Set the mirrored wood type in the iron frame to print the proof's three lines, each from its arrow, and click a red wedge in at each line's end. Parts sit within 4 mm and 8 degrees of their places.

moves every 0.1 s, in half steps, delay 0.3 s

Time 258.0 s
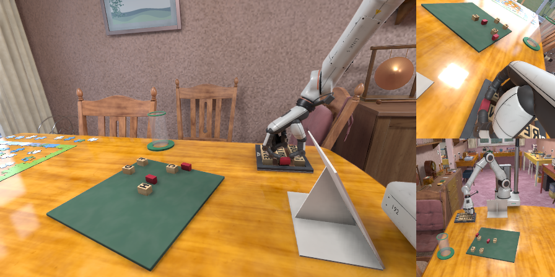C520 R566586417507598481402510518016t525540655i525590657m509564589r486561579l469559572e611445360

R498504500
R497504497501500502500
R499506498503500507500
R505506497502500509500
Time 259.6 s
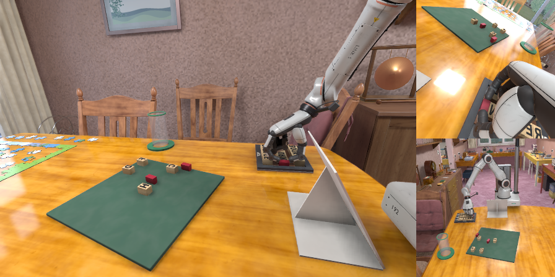C520 R566589417499598482401502517015t525540655i525590657m509564589r486561579l469559572e613447363

Rt500499500i500501500
hold
R501500496t500498500i500502500
R500498498t500497500i500503500
R502492500502500500500t499496500i499504500
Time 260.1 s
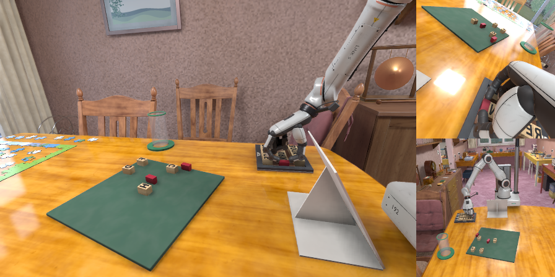C520 R566589417499598482401502517016t525540655i525591657m509564589r486561579l469559572e613448363

R504486501t500498500i499504500m500499502r500499502l500499502
R502488500501500502500m500499508
Rt500501500m500497511r501497508l500497507
Ri500499500m500498510r500498506l501499504
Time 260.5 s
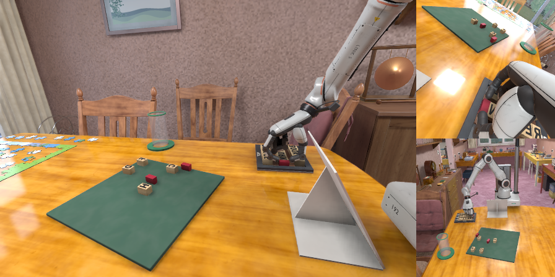C520 R567588418498599483401501517022t524536655i524595657m509564590r486561580l469559573e613447362

Rm500500507l502497505
R500498498t500504500i501497500m500501505r499499507l501499507
Rt500509500i501492500r500499507
Rt500511500i502488500
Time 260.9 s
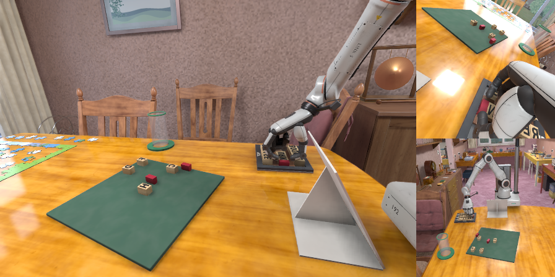C520 R567588418497599483401500517020t524537655i524595657m509561602r486558587l469556579e614447362

Rt500509500i501488500
Rt500506499i501494499
Rt500505499i500497499
R500500498t500497498i500495498m500500499r500500499l501500499
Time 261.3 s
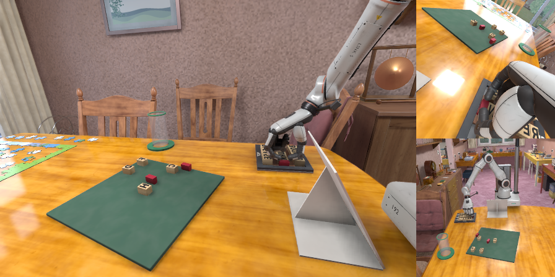C520 R567588418497599483401500517004t524548655i526584657m509562605r486557594l469556585e614447362

R500510498t500497500i500499500m500500501r499500500l501500500
R500522498t500499500
R500524500t501507498i501496498m500500498r500501498l500500498
R500528498t501509498i501493497m500499495r500500496l501500496
